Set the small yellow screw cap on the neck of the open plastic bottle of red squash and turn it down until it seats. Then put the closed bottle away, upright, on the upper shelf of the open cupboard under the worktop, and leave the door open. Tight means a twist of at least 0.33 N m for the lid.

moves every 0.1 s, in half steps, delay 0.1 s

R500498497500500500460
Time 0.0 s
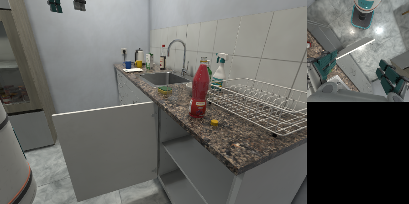C523 R411473428500600500407500537120e371385316

R514502494500498500460
R537510488500496500460
R565518482500496500500
R590526477500494500460
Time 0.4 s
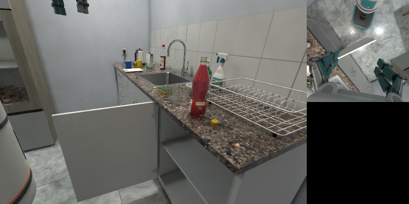C523 R419476426500600500406500535089e371385318

R603530472500490500470
R606530472501490499500
R603530472500492497500
R603530472500492497500
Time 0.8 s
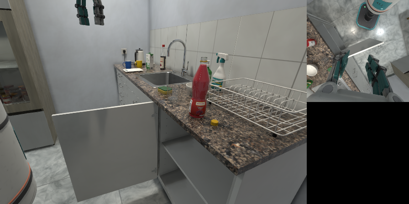C523 R442483420499600500404499528060e376385326

R604530474500490497500
R606530472499490499500
R604530474499492499500
R604532474500492497500
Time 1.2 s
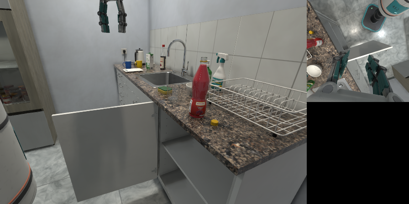C523 R465491415499600500402499521060e386387335

R603532472500490497500
R603530472500490497500
R603530475500492497500
R603530475499492499500
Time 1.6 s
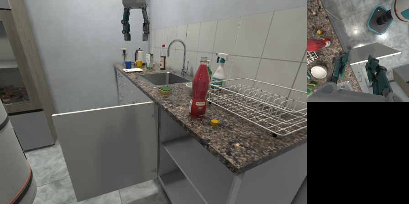C523 R489498409499600501401499514060e400391342

R602530474499490499500
R602530474500490497500
R600530475500492497500
R600530475500492497500
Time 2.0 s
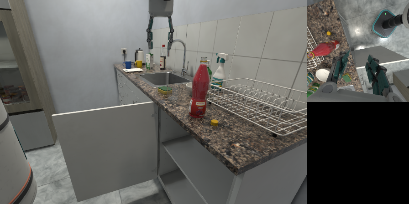C523 R512506403499600500400499507060e416398348

R600530475500490497500
R600530475500490497500
R600530475499492499500
R600530475499492499500
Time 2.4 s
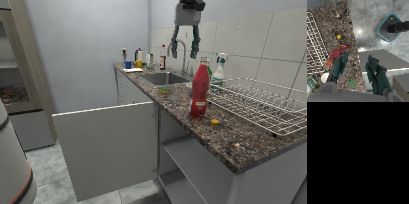C523 R535513398499600500400499500060e433409350

R600530475500490497500
R600532475500490497500
R595542478501492499500
R588554479501492499500
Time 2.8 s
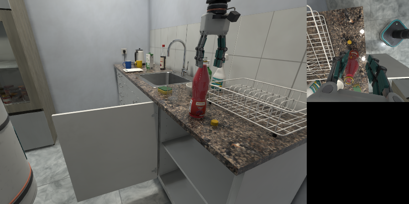C523 R558522392499600500400499493060e450425351

R572570484500490497500
R552586487500490497500
R532596493500492497500
R516602496500492497500
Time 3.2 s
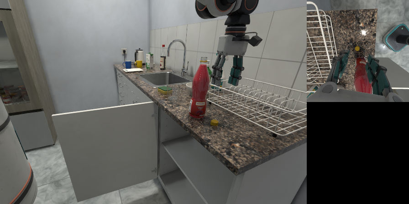C523 R571542389499600500401499486060e462443352

R503606497500490497500
R499606499501490499500
R499594499500494500500
R497576497500496500500
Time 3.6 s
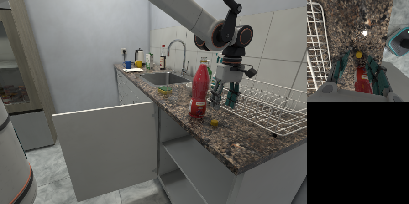C523 R572566389500600500402500479060e467456354

R496552499
R496534499
R497518500
hold
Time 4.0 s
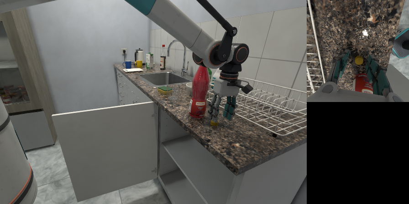C523 R572575389500600500402500478060e469462354

hold
hold
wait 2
R496492499
hold
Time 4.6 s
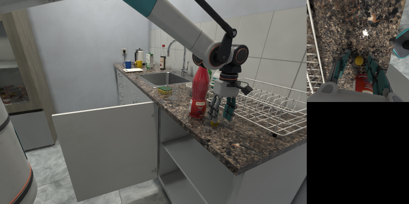C523 R572575389500600500402500478060e469462354

hold
R497496497
hold
hold
R496498501
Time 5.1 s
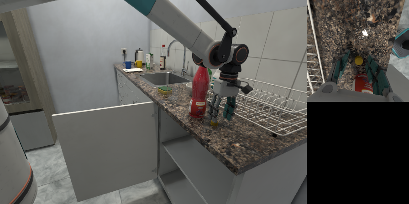C523 R572575389500600500402500478060e469462354

R493502504
R493504504
R493504504
R493504504
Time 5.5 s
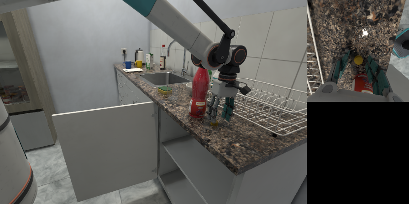C523 R571576390500600500402500478060e469462355

R493504504
R493504504
R493502504
R493502504
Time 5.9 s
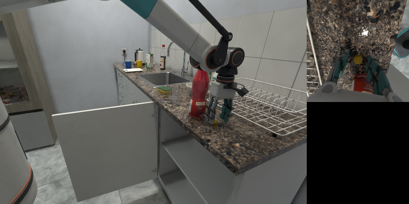C523 R570578391500600500402500478060e469463356

R493504504
R494504506
R494504506
R494504503
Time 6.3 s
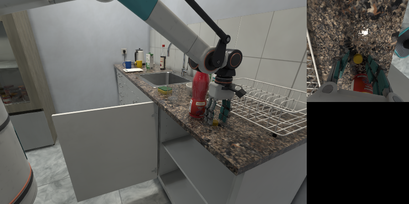C523 R569580392500600500402500478060e469464356

R494504500
R496506499
R499506499
R499506499
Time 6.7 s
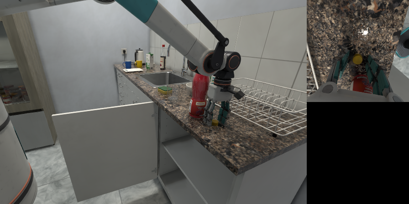C523 R569582392500600500402500478060e469465357

R499506499
R497504500
R497504500
R497496500
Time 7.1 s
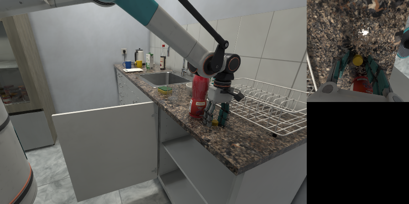C523 R569583392500600500402500478060e469466357

hold
hold
R497496497
hold
hold
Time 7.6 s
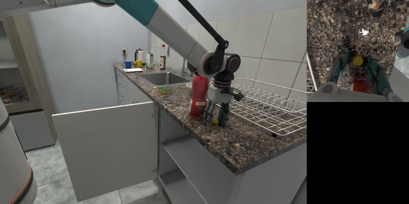C523 R569583392500600500402500478060e469466357

R497492500
R497488500500500500460
R497490500500500500460
R497494500500500500460
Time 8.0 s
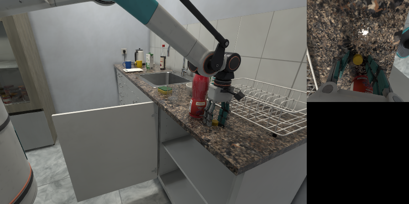C523 R569582393500600500402500478054e469465357

R497496500500500500460
R497496497500500500467
R497498497
R499494499
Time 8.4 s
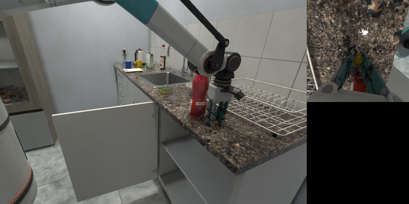C523 R569582392500600500402500478029e469465357

R497474500
R497446497
R499416496
R500396494501498499500
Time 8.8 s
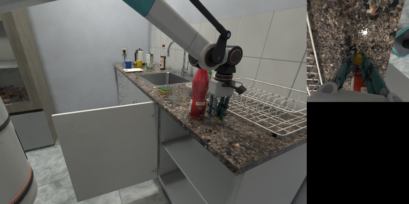C523 R569571392500600500402500478029e467458356

R500388494500486500500
R501388493500472500500
R503392491500456500500
R503392491501442499500
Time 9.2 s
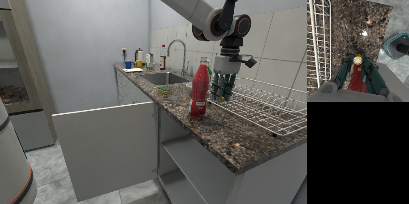C523 R570547391499600500409500459029e462445353

R501392493501436499500
R501392493500436500500
R500392494499436499500
R497394500500436497500
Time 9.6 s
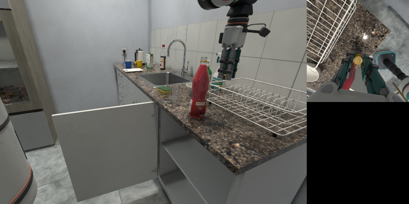C523 R571523390500600500439500421029e458436351

R482402521501436499500
R465418544500436500500
R451450567500434500500
R443478578500436500500
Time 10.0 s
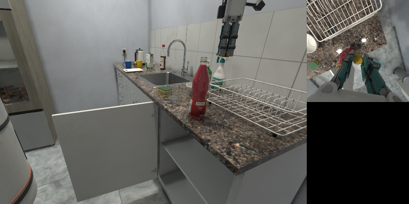C523 R565507399500600500485500401029e452429354

R448494570500448500500
R458500554500460500500
R471500536501470501500
R480498523501480501500
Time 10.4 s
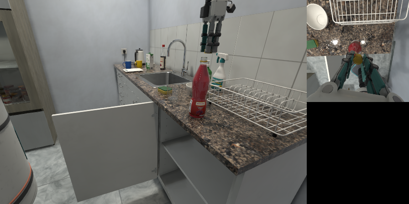C523 R556507412500600500518500402029e447426359

R490498510
R494496503
hold
R496496499
hold
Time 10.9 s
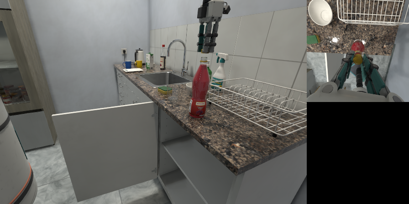C523 R555507414499600500522500402029e447426360

hold
R496498499
R497502500
R497504500
R499504499
R497504497
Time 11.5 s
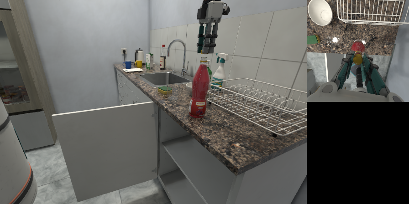C523 R555508414499600500522500402029e447426360

R496504499
R496506499
R497506500
R499506499
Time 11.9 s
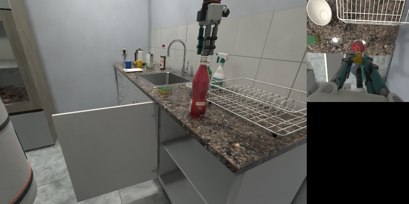C523 R555510414499600500522500402029e448426360

R497506497
R496506499
R496506499
R497506500
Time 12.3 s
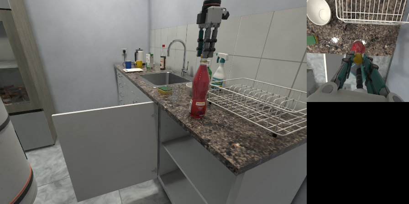C523 R555512414499600500522500402029e448427360

R499506499
R496506499
R496496499
R499496499
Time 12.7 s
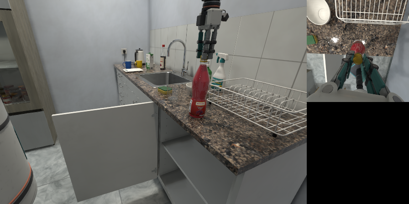C523 R555513414500600500522500402029e448427360

hold
hold
hold
hold
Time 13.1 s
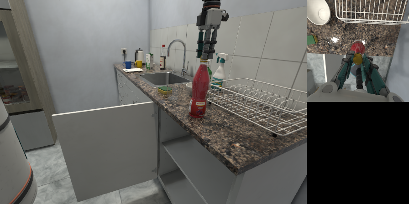C523 R555513414500600500522500402029e448427360

R496498499500510500500
R496504499500540500500
R497510500500568500500
R499514499501580501500
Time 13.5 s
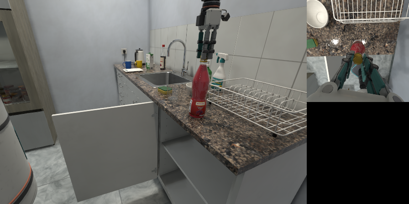C523 R555513414500600500501500400029e448427360

R499518499501582501500
R499522499500582500500
R499524499500582500500
R499524499500582500500
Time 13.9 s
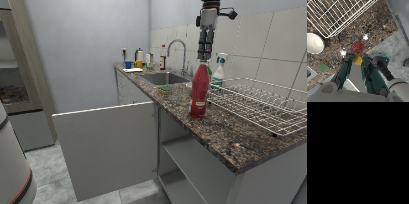C523 R555514414500600500442500419029e449428360

R500524500500582500500
R500524500500582500500
R499524499500582500500
R499524499500582500500
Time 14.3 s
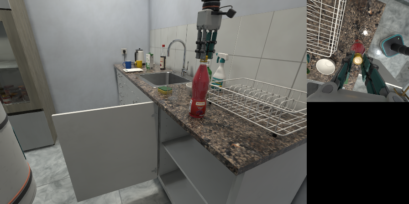C523 R555514414500600500408500461029e449428361

R499526499500582500500
R499524499500582500500
R499524499500582500500
R499524499500582500500
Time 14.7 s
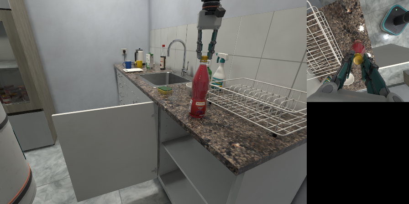C523 R555514414500600500405500530029e449428360

R499524499500582500500
R499526499500582500500
R499524499500582500500
R499524499500580500500
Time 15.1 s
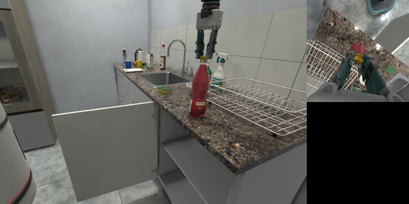C523 R555514414500600500441500581029e449428361

R499524499500580500500
R499524499500582500500
R499524499499582501500
R499524499499582501500
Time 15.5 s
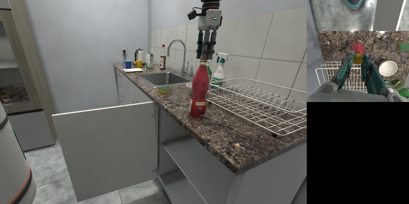C523 R555514414501600500499500600029e449428361

R499524499500582500500
R499524499500582500500
R499526499500582500500
R499524499500582500500
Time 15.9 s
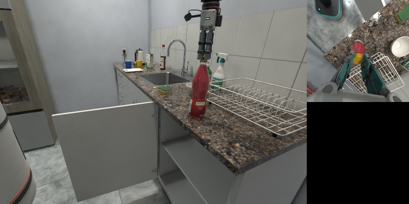C523 R555514414501600500558500581029e449428361

R499524499501580501500
R499524499501572501500
R499526499500566500500
R499524499500560500500
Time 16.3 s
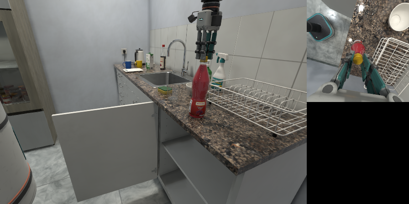C523 R555514414500600500593500537029e449428361

R499524499500550500500
R500524500500534500500
R501526499500522500500
R501524499500516500500
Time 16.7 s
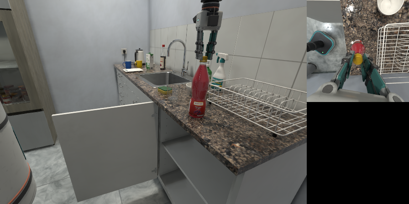C523 R554514414500600499600500507029e449428361

R501524499500516500500
R501524499500516500500
R501526499500516500500
R501526499500516500500
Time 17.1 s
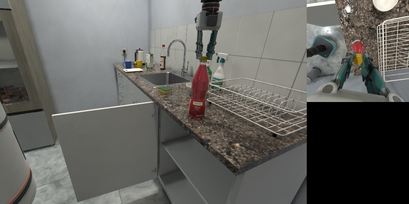C523 R554514414500600499600500497029e449428361

R501526499501514501500
R501524499500512500500
R501526499500514500500
R501526499500514500500
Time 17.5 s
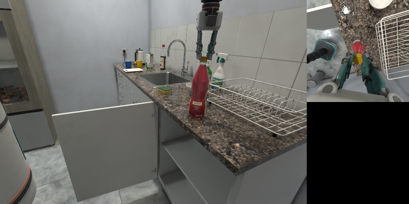C523 R554514414500600499599500489029e449429361

R501526499500514500500
R501526499500518500500
R501526499500520500500
R501526499500514500500
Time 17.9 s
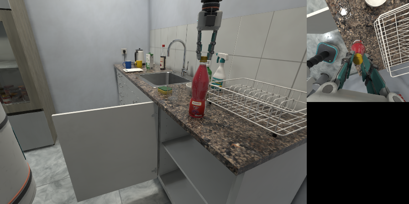C523 R554514414500600499598500479029e449429361

hold
hold
R497496497
R496494496500502500511
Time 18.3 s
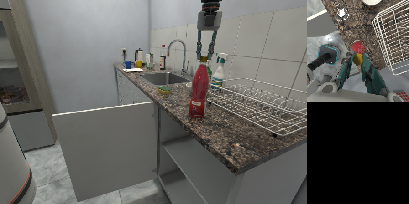C523 R554514414500600500597500475029e449428361

hold
hold
hold
R496492499
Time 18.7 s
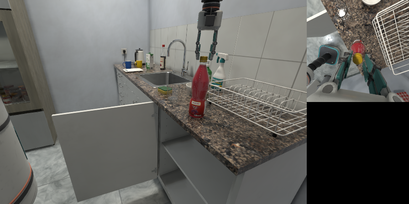C523 R554514413499600500597500474040e448427360

R496482499
R496472499
R496478499
hold
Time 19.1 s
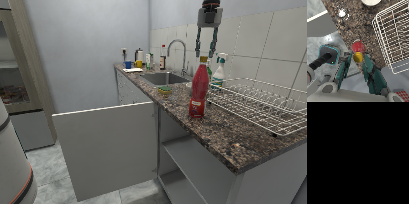C523 R554511413500600499597500474040e447426360

hold
R499496499500500500479
hold
hold
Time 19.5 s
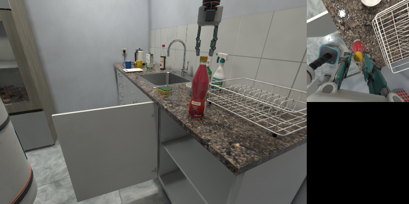C523 R554510414499600499597500474031e447426360

hold
hold
hold
R496500499
R496506499
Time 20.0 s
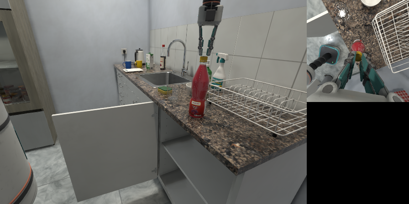C523 R554511413499600499597500474019e447426360

R496510499
R497510500
R497516500
R499522499
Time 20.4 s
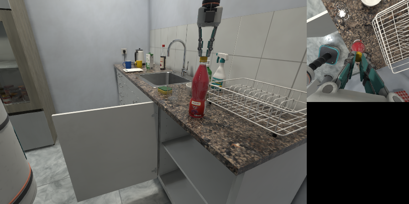C523 R554511413500600500597500474019e448426360

R499526499500506500500
R499528499500518500500
R499530501499528501500
R499530501500534503500
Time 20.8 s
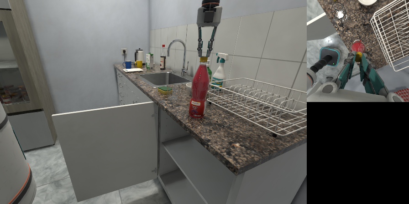C523 R554511413500600499593499463019e448427360

R500532503501536501500
R501532501500536500500
R501532501500532500500
R503532500501528501500
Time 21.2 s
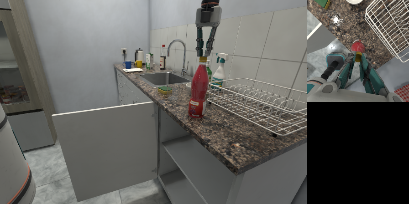C523 R553511413500600500581500442019e448426360

R504532501501522501500
hold
hold
R500498497
